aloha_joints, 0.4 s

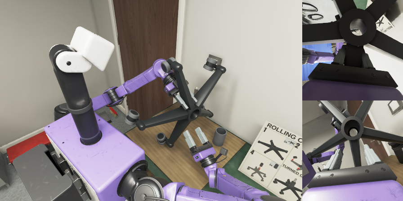R joints 125 64 14 123 88 -82 53, 434 -159 277, 36 84 40, 92 -25 -31, 68. L joints 71 15 134 95 71 89 110, 464 -110 399, -9 -85 -52, 92 -27 29, 41. Torso joints 746. Base. Camera -94 -414 904, 57 55 -62, 68 -74 -3
[1.241, 0.269, 2.333, 1.666, 1.237, 1.548, 1.925, 0.43, 2.178, 1.121, 0.242, 2.140, 1.538, -1.435, 0.927, 0.73, 0.746, 0.000, 0.000, 0.000]

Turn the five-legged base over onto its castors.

[1.295, 0.291, 2.301, 1.675, 1.283, 1.514, 1.949, 0.33, 2.049, 1.011, 0.392, 2.127, 1.653, -1.408, 0.831, 0.73, 0.747, 0.000, 0.000, 0.000]
